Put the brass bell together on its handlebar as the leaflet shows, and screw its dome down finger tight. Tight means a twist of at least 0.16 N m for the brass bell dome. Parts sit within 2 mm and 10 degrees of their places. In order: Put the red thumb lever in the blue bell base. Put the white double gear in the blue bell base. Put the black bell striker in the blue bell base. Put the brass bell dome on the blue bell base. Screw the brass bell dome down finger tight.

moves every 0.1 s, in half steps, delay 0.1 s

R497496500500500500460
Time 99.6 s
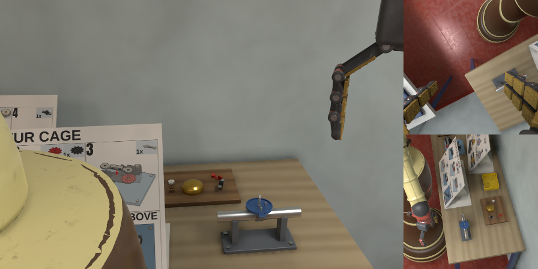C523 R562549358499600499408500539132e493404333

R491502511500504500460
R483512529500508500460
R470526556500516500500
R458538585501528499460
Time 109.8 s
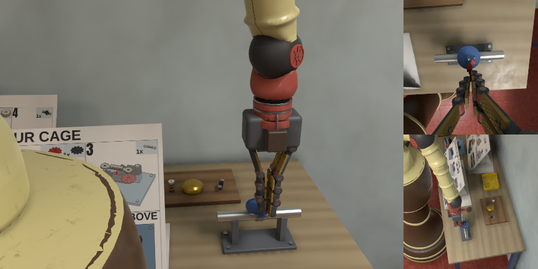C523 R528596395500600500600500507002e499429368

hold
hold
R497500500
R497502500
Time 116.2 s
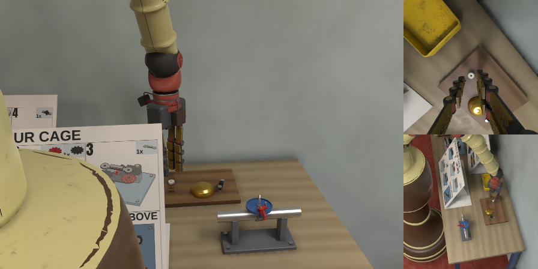C523 R478613461499600500559501581026e466453408

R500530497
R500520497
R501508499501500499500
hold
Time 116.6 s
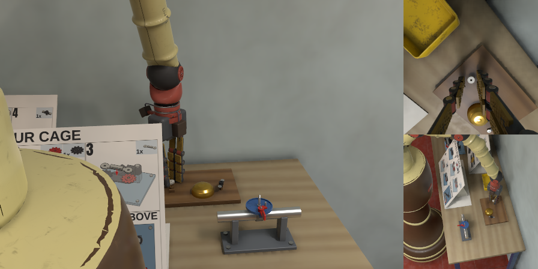C523 R478620461499600499559501581026e466459410

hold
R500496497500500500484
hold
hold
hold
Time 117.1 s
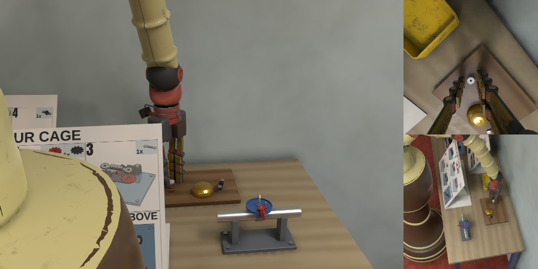C523 R478620462500600500559500581026e466459410

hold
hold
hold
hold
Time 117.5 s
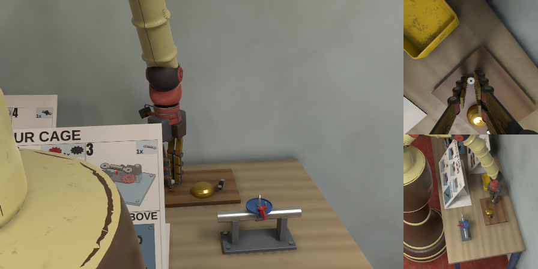C523 R478620462500600500559500581014e466459410

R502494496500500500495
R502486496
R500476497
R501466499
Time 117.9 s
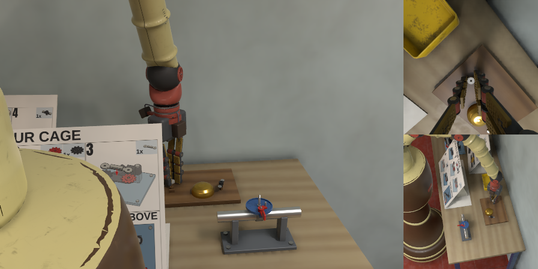C523 R478619461500600500559500581014e466458410

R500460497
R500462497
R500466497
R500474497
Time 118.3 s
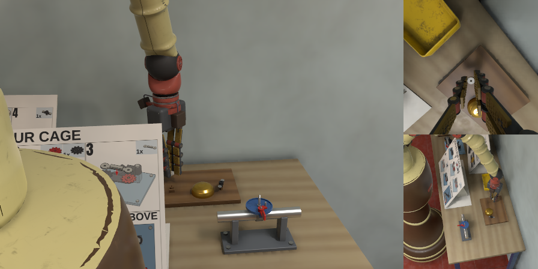C523 R478613462500600500559500581014e465453408

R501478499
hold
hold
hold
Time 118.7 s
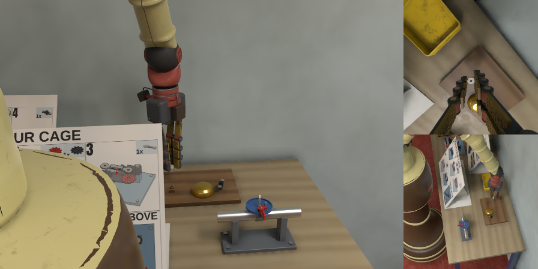C523 R478609462500600500559500581014e465450407

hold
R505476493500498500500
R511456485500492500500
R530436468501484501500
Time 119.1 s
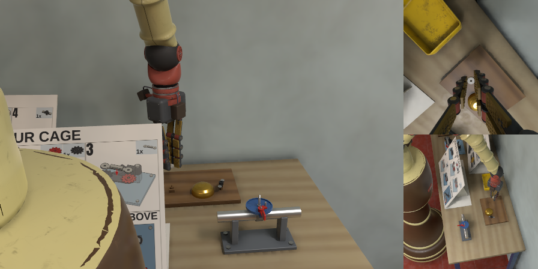C523 R478607461500600500558500581014e465449406

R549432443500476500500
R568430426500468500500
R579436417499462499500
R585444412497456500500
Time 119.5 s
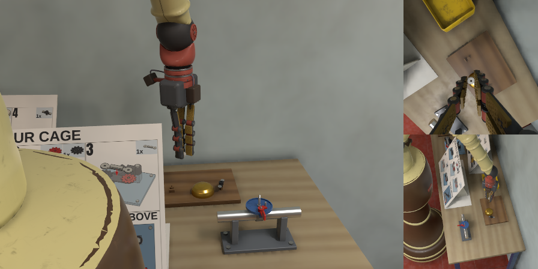C523 R489593450500600501542499591014e470437397

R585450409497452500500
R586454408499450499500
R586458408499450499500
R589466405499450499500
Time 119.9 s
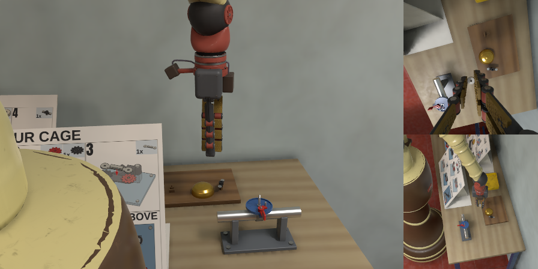C523 R506584432500600501510499599014e478426383

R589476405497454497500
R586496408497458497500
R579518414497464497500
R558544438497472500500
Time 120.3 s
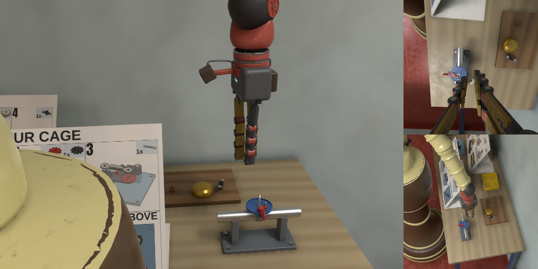C523 R524581413500600501479499598014e487422371

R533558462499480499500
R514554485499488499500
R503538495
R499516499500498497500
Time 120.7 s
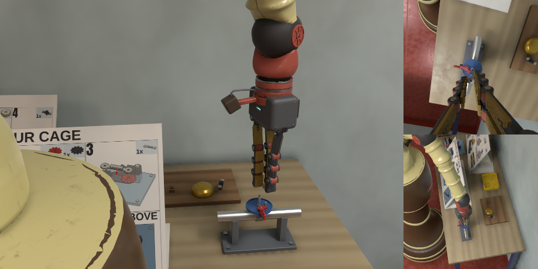C523 R531591407499600500467500594014e496428371

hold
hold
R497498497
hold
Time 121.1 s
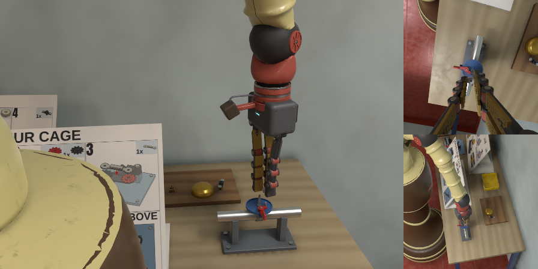C523 R531593407500600500466500594014e497430371

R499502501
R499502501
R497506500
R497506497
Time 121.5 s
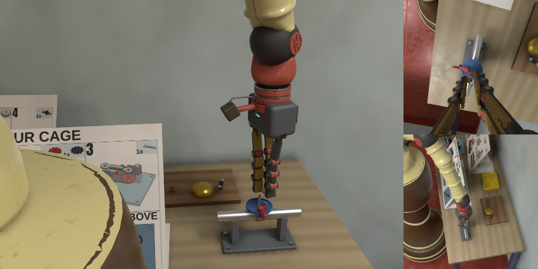C523 R531594407500600500466500594014e498431372

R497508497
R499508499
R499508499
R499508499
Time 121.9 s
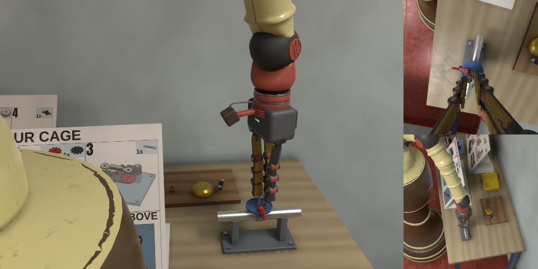C523 R531596407500600500466500594014e498432373

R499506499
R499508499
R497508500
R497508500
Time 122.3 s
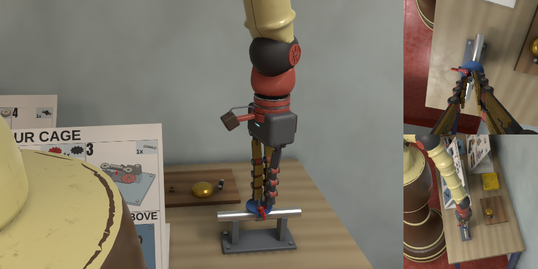C523 R531599407500600500466500594014e499434374

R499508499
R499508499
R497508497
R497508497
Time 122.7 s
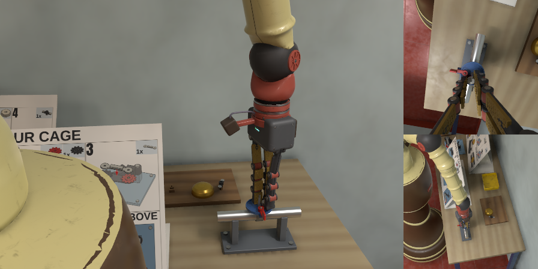C523 R531600407500600500466500594014e500436374

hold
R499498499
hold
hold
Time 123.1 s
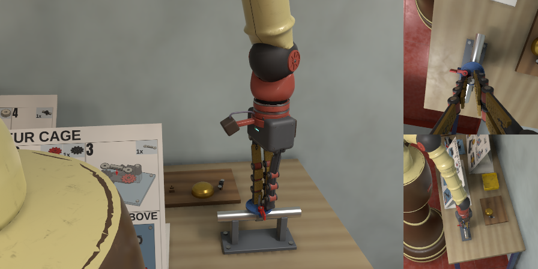C523 R531600407500600500466500594014e500436375

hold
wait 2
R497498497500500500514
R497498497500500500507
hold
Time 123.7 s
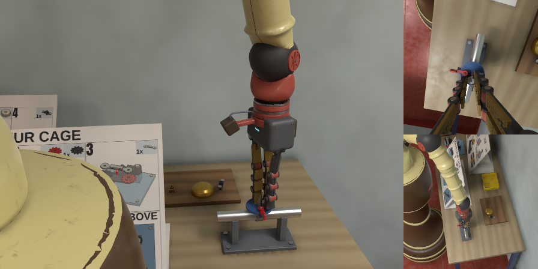C523 R531600407500600500466500594014e500436374

hold
hold
hold
hold
hold
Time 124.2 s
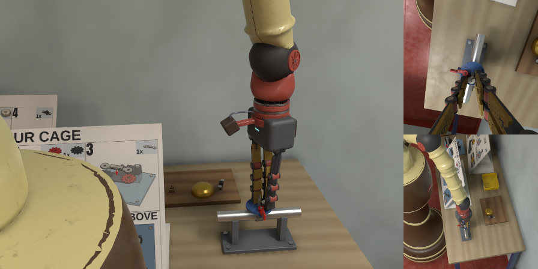C523 R531600407500600500466500594020e500436374

R497480497
R497462500
R495444507500496500500
R486444518500490500500
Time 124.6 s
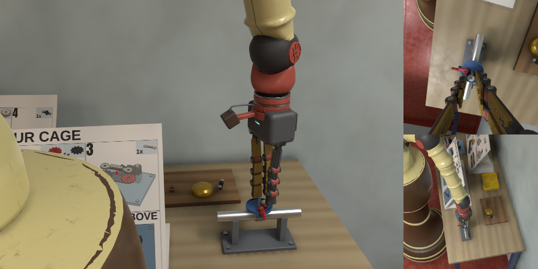C523 R531596407500600500466500594021e499433373

R466458552500470500500
R445480586500450500500
R434504612500430500500
R435520619500420500500
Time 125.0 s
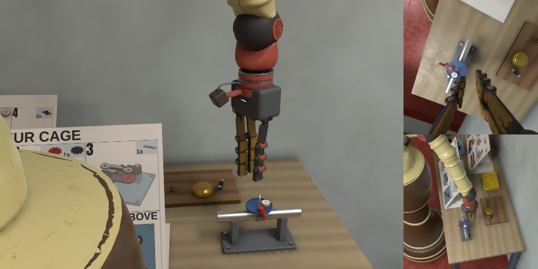C523 R521590423500600500438500578021e490430379

R443540617500416500500
R455552609501420501500
R469558592501436501500
R483552571503454500500
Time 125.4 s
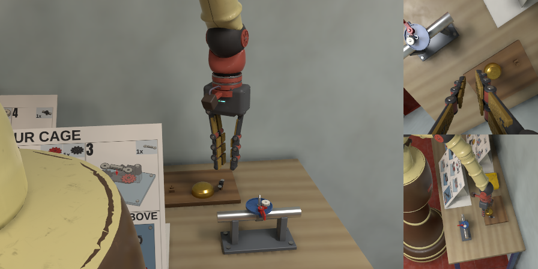C523 R512600445500600499406501535021e485442394

R491542548503474500500
R497528530503488500500
R501512513
R503502503
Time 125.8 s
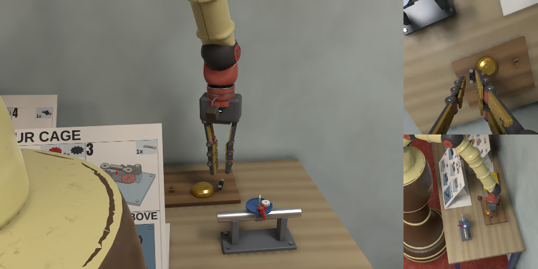C523 R510607453500600499403500523021e484450399

hold
R500498497
R500496497501502501500
R500494500500518500500
